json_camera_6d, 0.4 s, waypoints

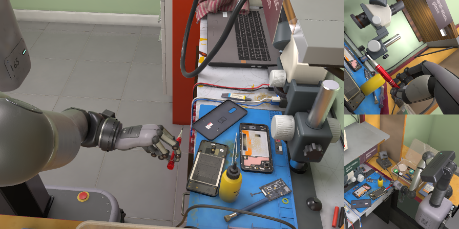R 0 84 664, 66 64 39, 74 -44 -52, 5, tips 13 30 104, 21 48 106, 5 48 106, -9 36 46. Camera 654, 0 -71 -70
{"arm": {"position": [0.000, 0.084, 0.664], "rotation": [0.162, -0.627, 0.762, 0.736, -0.438, -0.517], "gripper": 0.005, "thumb": [0.013, 0.030, 0.104], "index": [0.021, 0.048, 0.106], "middle": [0.005, 0.048, 0.106], "ring": [-0.009, 0.036, 0.046]}}

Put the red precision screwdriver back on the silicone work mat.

{"arm": {"position": [-0.012, 0.105, 0.660], "rotation": [0.340, -0.706, 0.622, 0.715, -0.236, -0.658], "gripper": 0.000, "thumb": [0.016, 0.046, 0.098], "index": [0.019, 0.040, 0.103], "middle": [0.004, 0.039, 0.101], "ring": [-0.009, 0.036, 0.046]}}
